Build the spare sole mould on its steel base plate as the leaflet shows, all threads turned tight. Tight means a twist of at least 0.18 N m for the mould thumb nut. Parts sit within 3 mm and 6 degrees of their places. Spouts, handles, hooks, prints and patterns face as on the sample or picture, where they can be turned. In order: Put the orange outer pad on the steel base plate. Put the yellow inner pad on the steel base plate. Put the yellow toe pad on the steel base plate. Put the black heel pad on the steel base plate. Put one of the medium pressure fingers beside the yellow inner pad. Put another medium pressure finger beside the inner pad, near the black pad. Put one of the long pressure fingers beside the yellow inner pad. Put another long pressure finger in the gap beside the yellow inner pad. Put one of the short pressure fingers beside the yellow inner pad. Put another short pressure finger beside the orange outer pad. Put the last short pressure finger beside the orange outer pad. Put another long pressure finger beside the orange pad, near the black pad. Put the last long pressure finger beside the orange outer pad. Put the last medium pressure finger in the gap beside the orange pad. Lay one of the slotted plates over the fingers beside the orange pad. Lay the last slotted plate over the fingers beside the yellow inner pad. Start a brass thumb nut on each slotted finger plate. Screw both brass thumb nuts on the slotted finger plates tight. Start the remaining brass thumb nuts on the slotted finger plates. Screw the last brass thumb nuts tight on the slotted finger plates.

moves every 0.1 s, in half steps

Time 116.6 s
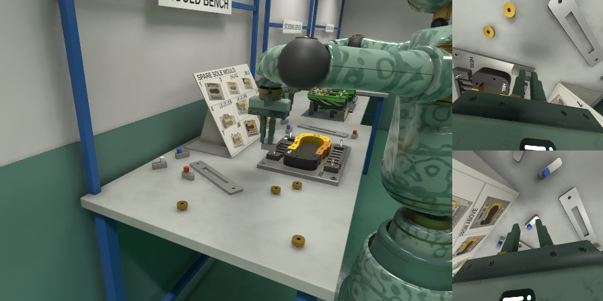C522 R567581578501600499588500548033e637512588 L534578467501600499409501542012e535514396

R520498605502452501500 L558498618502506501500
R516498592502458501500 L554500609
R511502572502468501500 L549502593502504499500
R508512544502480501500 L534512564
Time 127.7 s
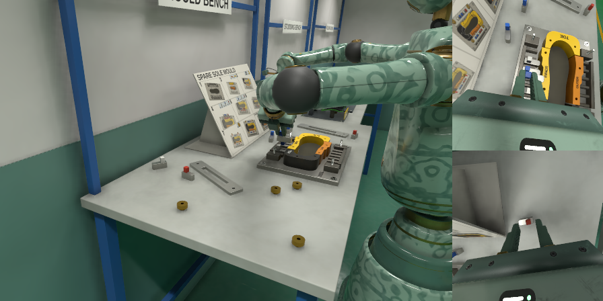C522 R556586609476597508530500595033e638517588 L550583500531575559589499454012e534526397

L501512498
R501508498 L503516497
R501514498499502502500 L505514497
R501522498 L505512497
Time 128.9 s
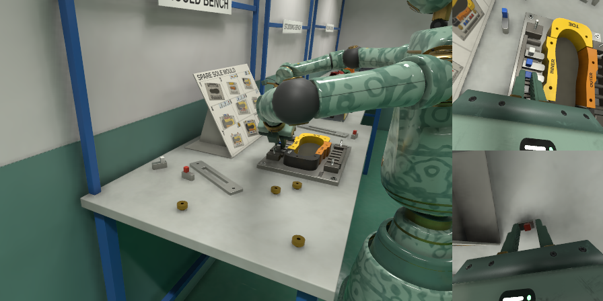C522 R556597609476597508532500595033e636523588 L551593500531575559589499454012e535532397

hold
hold
hold
R502500501500500500467 L502500499500500500510
L502500499500500500508
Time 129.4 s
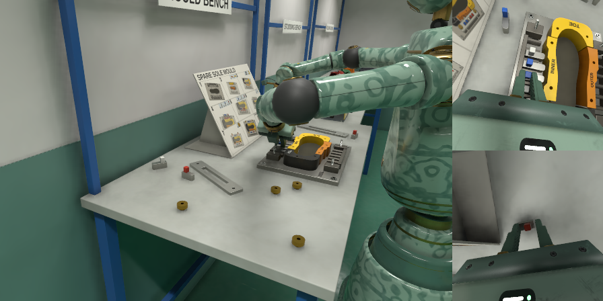C522 R556597609476597508532500595018e636523588 L551593500531575559589499454021e535532398

hold
hold
R501496498 L500496500
R501490498 L500490500
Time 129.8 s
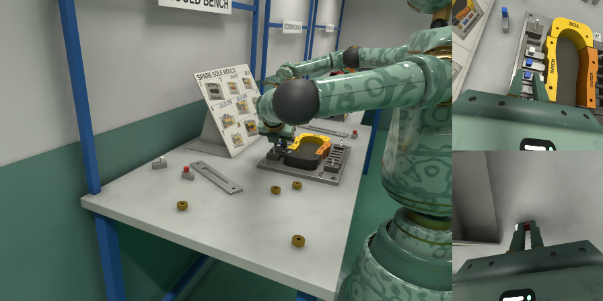C522 R556597608476597508532500595012e636523588 L551593500531575559589499454020e535532398

R500476500 L501478498
R503446497 L495456495498500499500
R505418489500496500500 L484438489496502501513
R516404465500484500500 L460442474490504506500
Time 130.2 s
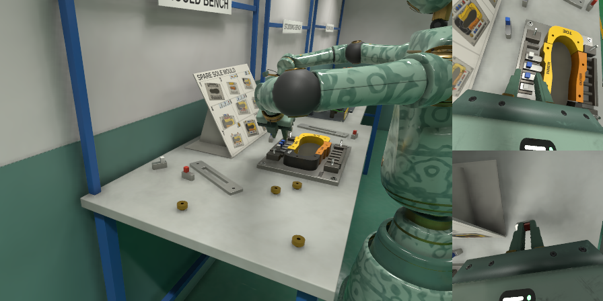C522 R556585607476597508529500596012e638518588 L548583498531576557589499454033e535527396

R526408437500470500500e542448512 L433458458485504510500
R535430404500456500500e549456512 L409480445478506512500
R540458382498446499500e545470509 L397496438475506514500
R535484371498442499500 L392504434473506515500
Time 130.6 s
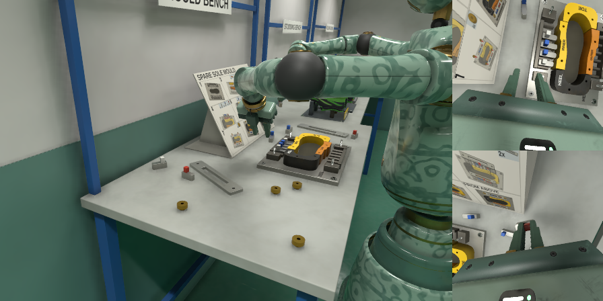C522 R562573590474597501503499600012e648509591 L532580488527585545587499451033e535519394

R528494364498440499500 L389504431472506517500
R520502364499440498500 L390504432472506517500
R510500363499440498500 L388504433472506517500
R501500363498440499500 L388504433472508517500
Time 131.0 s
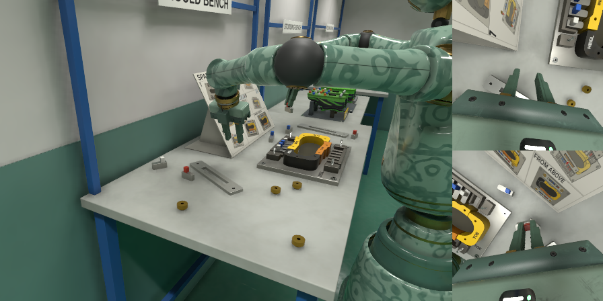C522 R566572559477597489457500590012e647508590 L506580473517595525585499447033e535514397

R495500363498440499500 L389502431474508518500
R485500363498438499500 L387502431474506518500
R476500364498440499500e413490461 L388502433474506520500
R472506378498446499500 L402502441476506518500
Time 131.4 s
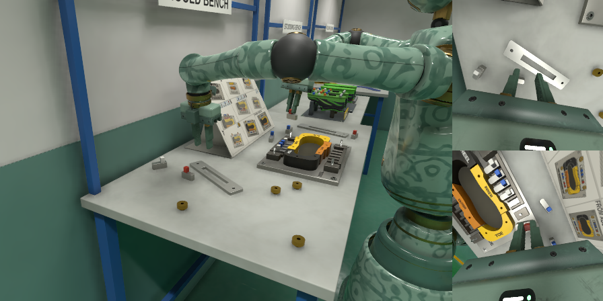C522 R564572535483597481426500568012e632507584 L486581460509599510582499443033e534512407

R472516394499452502500 L419504450481506515500
R478534425499466502500 L447514466487504511500
R487548457498480501500 L472526482
R495544482 L490528493495500503500
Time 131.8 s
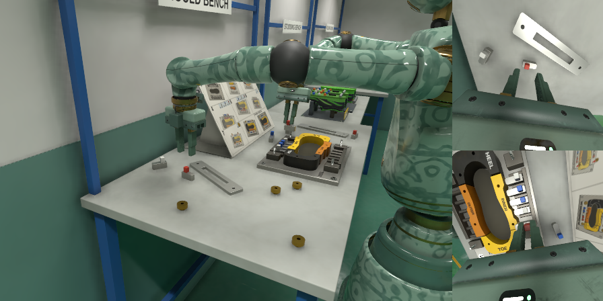C522 R559580519489597477411501546012e619510577 L474584453502600500581499441033e534516415

R499530496 L498522499
R502512499500500500500 L502512501
hold
R500498500
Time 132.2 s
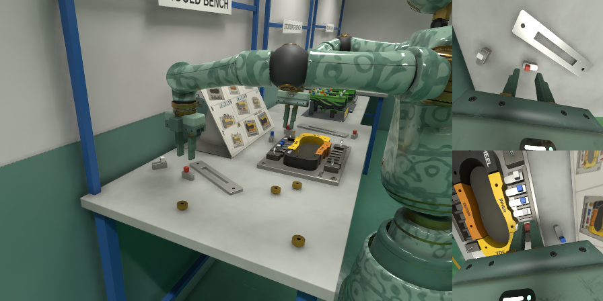C522 R559583518489597477411501546012e618512577 L474587453501600499581498441033e534518416

hold
R500500500
R501506498 L501500498
R502514499502500501500 L501502498
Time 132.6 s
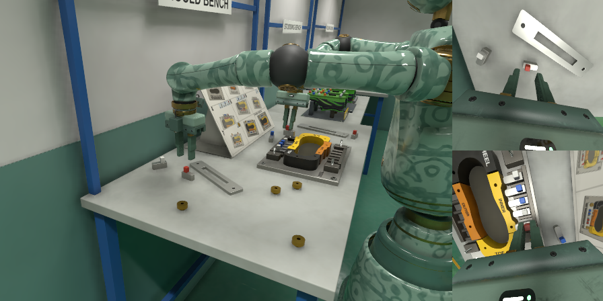C522 R559584518489597477411501546012e618513576 L474587453501600499581499441033e534518416

R504516499 L500508500
R505514497 L502514501
R505514497 L502522499
R503514497 L502528499500498500500
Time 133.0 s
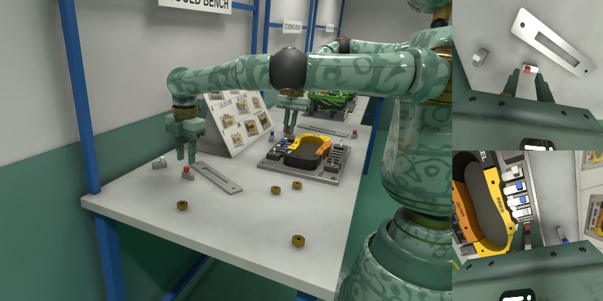C522 R559588518489597477411500546012e618514576 L474591453501600499581498441033e534520416

R502516499 L501532498
R502520501 L500530500
R502522501 L502526501
R500520500 L502518501
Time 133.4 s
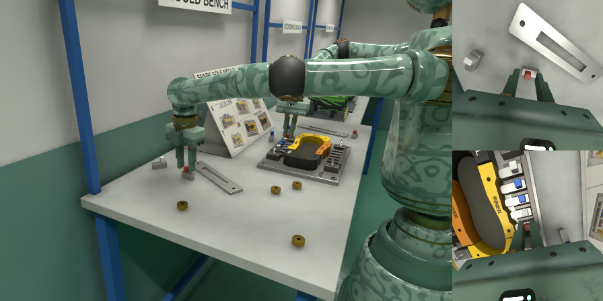C522 R559592518489597477411500546012e617517576 L474597453501600499581498442033e534524418

R500512500 L502512499
R500508500
hold
L500498500
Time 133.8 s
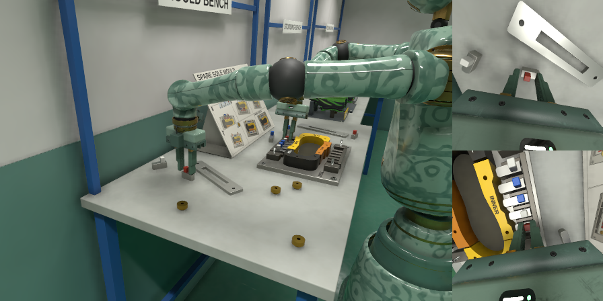C522 R559594518488597477411500546012e617518576 L474598453501600499581499442033e534525418

hold
hold
R500500500500500500510 L500498500500500500467
R500500500500500500508
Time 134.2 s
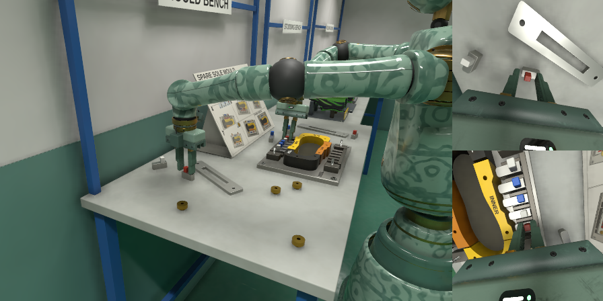C522 R559594518488597477411500546022e617518576 L474598453501600499581499442018e534525418

hold
R502498499 L502500499
L502498499
R500494500 L502490499
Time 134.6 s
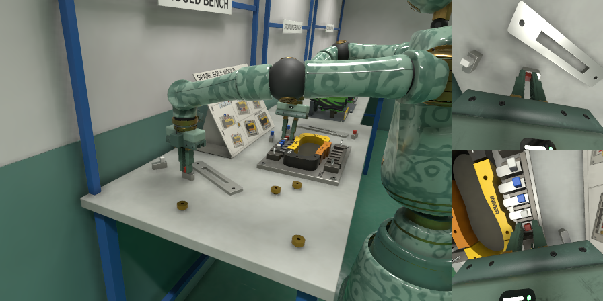C522 R559594518489597477411500546020e617518576 L474598453501600499581499442012e534525418

R500490500 L502478501
R502476501 L508448502
R502462499 L522424504
R502454499 L552414508
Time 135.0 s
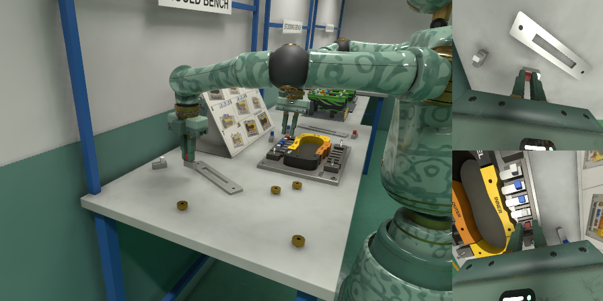C522 R559588518488597477411500546020e618516576 L477586454501600499581499442012e534518414

R502456499 L585424516
R501470498 L609450520e511436430
R501482498 L621476522
L615494520501500498500
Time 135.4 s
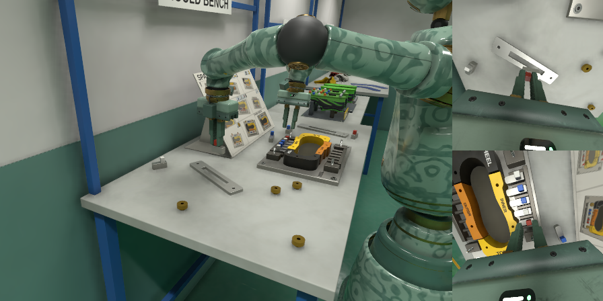C522 R559582518488597477411500546020e618512576 L499578457500600499581499442012e535505400

L600498520
L569498513
L540500507
L516500502
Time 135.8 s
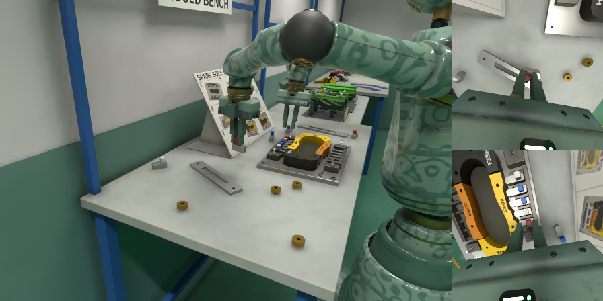C522 R559582518489597477411500546020e618512576 L511578460501600499581499442012e536503395

hold
hold
B499501497
B498505489
R502498501 B496511476
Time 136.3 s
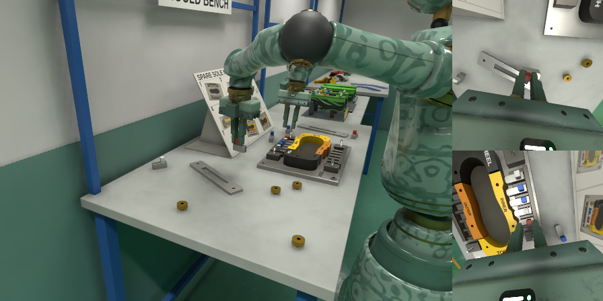C522 R560583518488597477412500547020e620512576 L511578461501600499581499441012e536503396

B494518463
B493524452
B491528442
L500498500 B490532433
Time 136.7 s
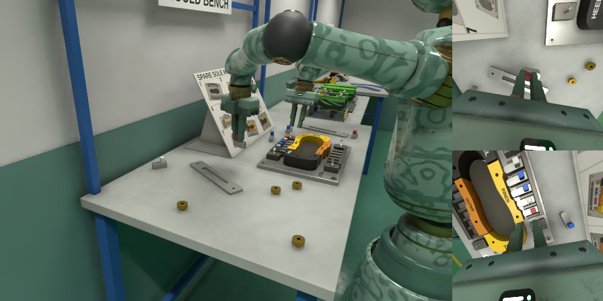C522 R568582522485597479419500558020e634512571 L512578471501600499572499431012e528503403

B489536426
B489538422
B489538421
B489538421
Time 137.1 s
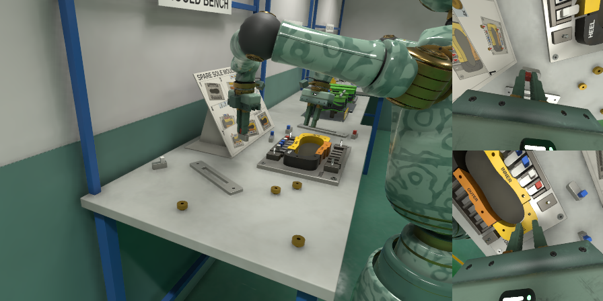C522 R582582524481597483433500575020e658512558 L516578487501600499555499416012e517503418

B489537424
B489536427
B490532434
B491527443
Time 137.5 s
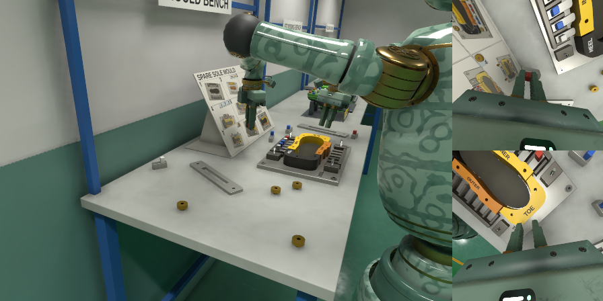C522 R595582524478597487451500587020e677512541 L523578502500600499536499407012e509503434

B493523452
B495517464
B496511476
hold
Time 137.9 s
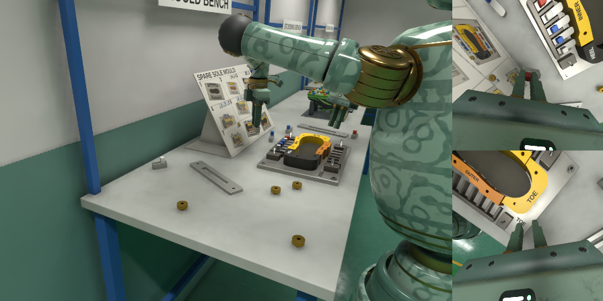C522 R602582523477597490461500592020e685512530 L528578509500600499526499403012e507503443

hold
hold
hold
hold
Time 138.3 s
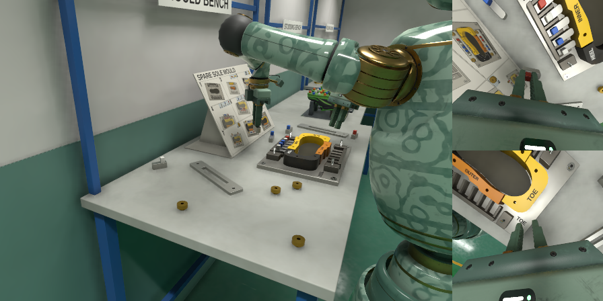C522 R603582523477597490461500592020e686512530 L529578509500600499525499403012e507503443

hold
hold
R504494501500502500513 L507498498500506500500
R507490506501506498500 L518498495500516500500
R520488516501518496500 L543498487500538500500
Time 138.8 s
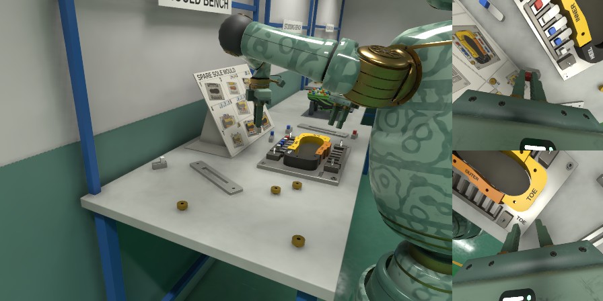C522 R603581523477597490462500593033e686511530 L530578509500600499520499402012e507503443

R534492528502530492500 L566498481500562500500
R548496543503544490500 L584498476500578500500
R558498554503554488500 L593498472500586500500
R565500556500560485500 L594498470498590499500
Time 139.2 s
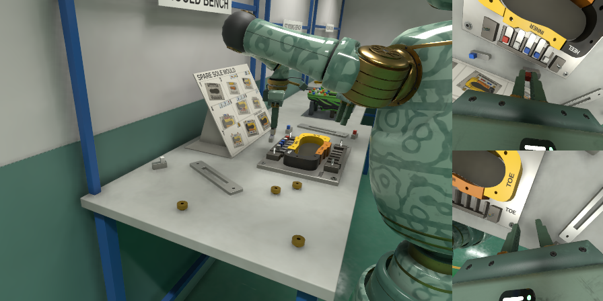C522 R612581532481598498491500600033e692509529 L546578504500600499469499405012e510501446

R567500556498562485500 L593498472498590499500
R567498558498562485500 L593498472500590500500
R567498556498562485500 L595498473501588498500
R566500552496560486500 L595498473498590499500
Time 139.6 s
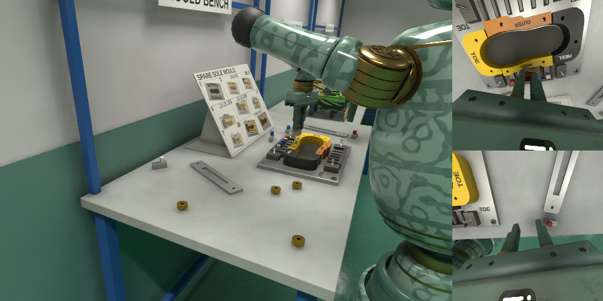C522 R626581544493600502536501593033e699508528 L565578499499600499417499444012e516498453

R558500545495554488500 L593498472498588499500
R545502538496542491500 L595498473500590500500
R530506525498528493500 L593498472501588498500
R517516513499514498500 L589498473500584500500
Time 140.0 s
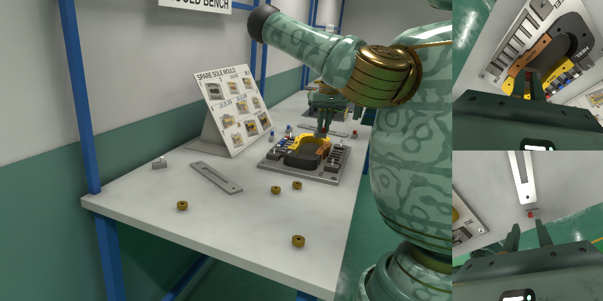C522 R636581552500600500563500578033e702508528 L585578493499600499400499505012e526496462

R507526504498506499500 L577500476500574500500
R502524501 L554510484500552500500
R499516498 L530522490499530498500
L512528495
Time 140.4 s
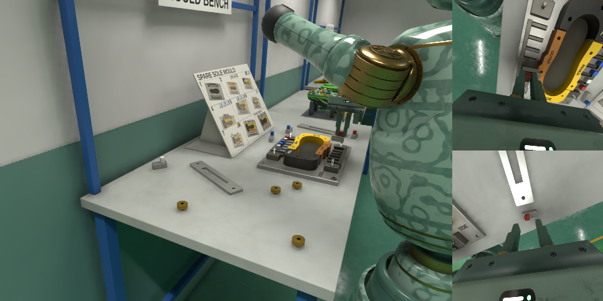C522 R637586553500600499565501576033e701511528 L597580490499600499410499544012e535496469

L503524497500504500500
L500514500
hold
hold
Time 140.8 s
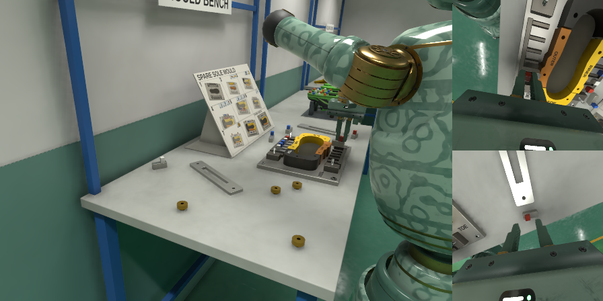C522 R637586553500600499565501576033e701511528 L597584490499600499411499546012e536498470

hold
L501498498
hold
R500500500 L500506500
R500502500 L500512500502498499500
R500508500 L498516501
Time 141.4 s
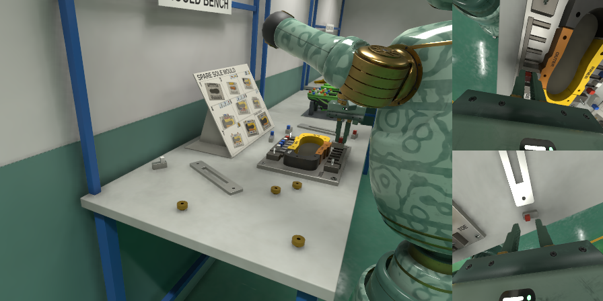C522 R637587553500600499565501576033e701511528 L597586490499600500411499545012e535499470

R500516500500502500500 L496514501
R500524500 L498512501
R500528500 L498514501
R501530498 L498518499
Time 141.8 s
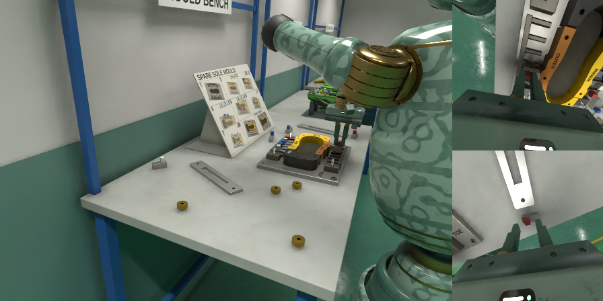C522 R637592553500600499566501575033e701514529 L597589490499600500411499545012e535501471

R501530498 L501522498
R501526498 L501520498
R500520500 L502518499
R500510500 L502512499
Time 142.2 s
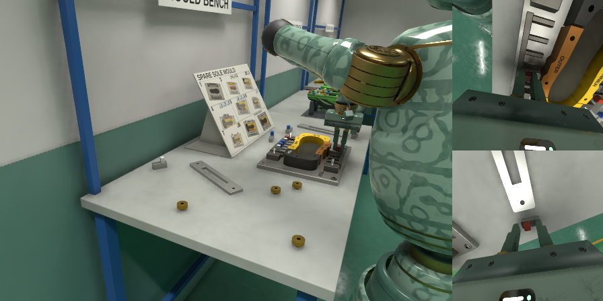C522 R637597553500600499566501575033e700517529 L597593490499600500411499545012e536504472

R501504498 L501508498
hold
hold
hold
R500500500502502501467 L501500498500500500510
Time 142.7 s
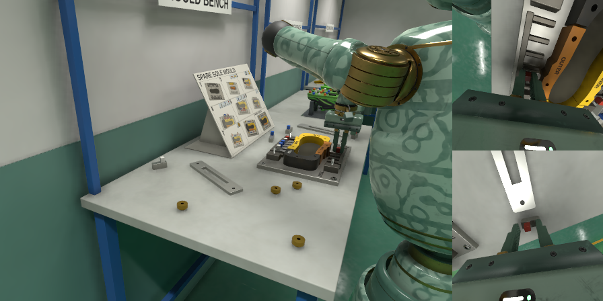C522 R637598553500600499566501575033e700517529 L597594490499600500411499545012e536505472

L501500498500500500508
R501498498500500500500
hold
R500492500 L500492500
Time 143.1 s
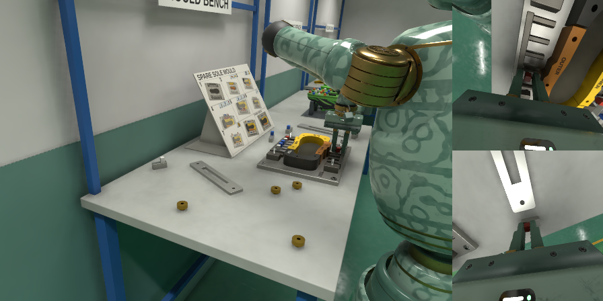C522 R637598553500600499566501575012e700517529 L597594490499600500411500545020e536505472

R500482500 L500480500
R501456498 L495460505500496500500
R501424498 L486436513500486500500
R497412487501490498500 L467436534500466500513
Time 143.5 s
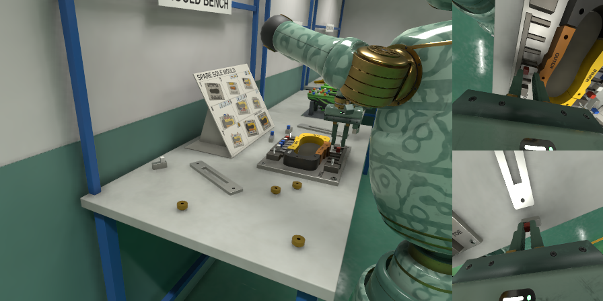C522 R637589553500600500566501575012e701513528 L596587492499600500409500541020e534500470

R497422466501476498500e511450491 L444456559500440500500
R493448438500456500500e511458491 L425480581498422499500
R486474411498434499500 L416494593500412500500
R477494392498418499500 L413500594500410500500
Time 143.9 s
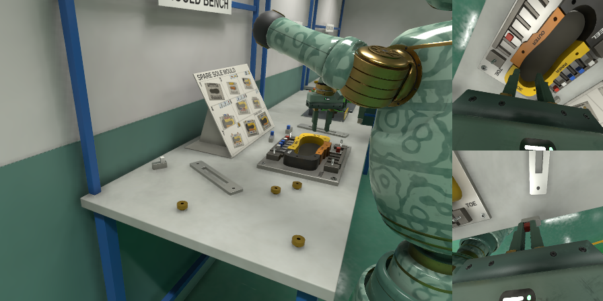C522 R635578541500600500541500591012e703504527 L582581507500600499400500492033e528500466

R464498384498408499500 L411500595500406500500
R452500384498406499500 L411500595500406500500
R440500389498406499500 L413500596501406502500
R427500398498406499500 L413502594501410502500
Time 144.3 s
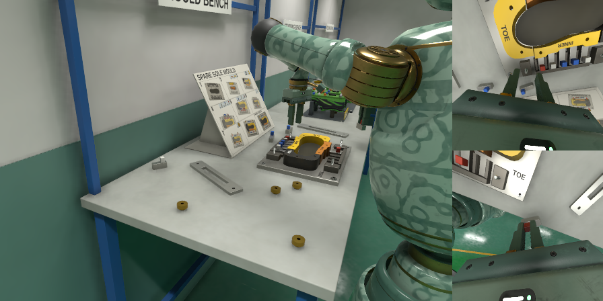C522 R626578518501600500476500597012e694502528 L563581527500600498427499431033e529504467

R416500406498408499500 L419502587501416502500
R409500416499410502500 L434506571502432501500
R407500430499416502500 L458516544502456501500
R423506447498432501500 L481524522501476502500
